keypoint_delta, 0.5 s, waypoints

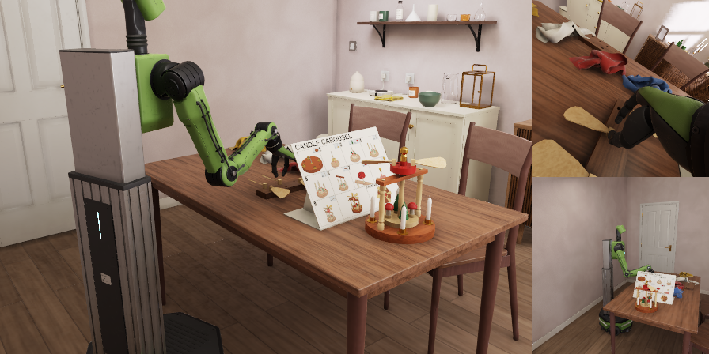R 48 604 1970, -10 99 5, 80 5 60, 63, tips 23 31 123, 21 64 125, 4 153 102, -18 144 98. Base. Camera 672, -1 30 95, 100 2 0

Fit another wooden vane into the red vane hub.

R499520499504501502496501497t500500500i500501500m500500500r500500500
